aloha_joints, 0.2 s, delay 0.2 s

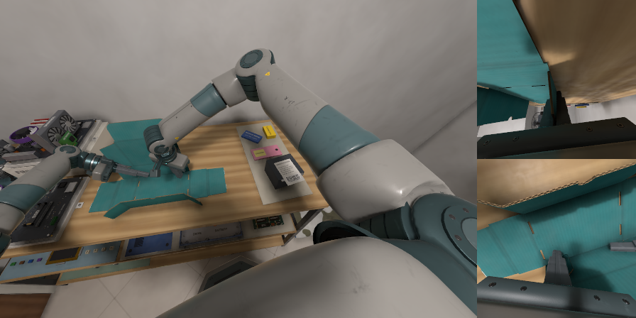R joints 95 6 -117 96 -99 64 -46, 591 49 22, 18 0 -98, 64 76 12, 0. L joints 63 35 -73 55 130 -83 86, 657 183 24, -26 -80 -53, 96 -25 -9, 3. Torso joints 689. Base. Head -24 50. Camera 124 -30 609, 58 -26 -77, -40 -92 0
[1.093, 0.618, -1.266, 0.961, 2.261, -1.456, 1.502, 0.02, 1.659, 0.097, -2.040, 1.672, -1.733, 1.109, -0.800, 0.00, 0.689, 0.000, 0.000, 0.000, -0.415, 0.877]

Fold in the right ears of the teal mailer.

[1.081, 0.610, -1.265, 0.940, 2.263, -1.462, 1.478, 0.00, 1.668, 0.132, -2.055, 1.783, -1.851, 1.093, -0.615, 0.00, 0.688, 0.000, 0.000, 0.000, -0.415, 0.877]
